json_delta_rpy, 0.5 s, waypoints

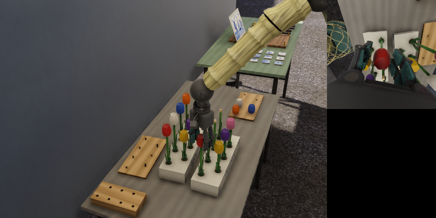R 728 22 236, 0 0 -100, 91 -42 0, 56. Base. Camera 460 1028 1043, 33 -78 -53, -93 -36 -5

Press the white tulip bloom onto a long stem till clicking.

{"arm": {"position": {"x": -0.7, "y": -10.4, "z": 64.4}, "rotation": {"roll": 0.1, "pitch": 0.3, "yaw": 0.4}}, "base": {"forward": 0.0, "left": 0.0, "turn_left": -0.1}}
